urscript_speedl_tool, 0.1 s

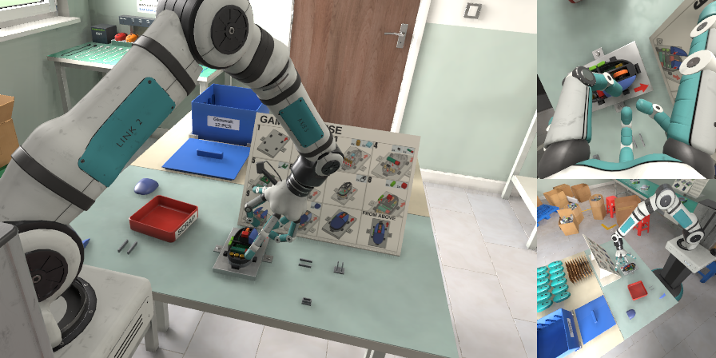R 28 599 799, -44 89 13, 90 44 2, 30, tips 0 -23 133, 112 -36 130, 13 19 133, -13 19 133, -113 -37 129. Base. Camera 659, 3 50 87, 100 -7 0

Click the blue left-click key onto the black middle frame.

speedl(in_tool([0.001, -0.012, -0.018, 0.00, 0.00, 0.00]), a=5)
rq_move(206)
set_thumb([0.000, 0.000, 0.000])
set_index([0.000, 0.000, 0.000])
set_middle([0.000, 0.000, 0.000])
set_ring([0.000, 0.000, 0.000])
set_little([0.000, 0.000, 0.000])
set_base([0.000, 0.000, 0.00])
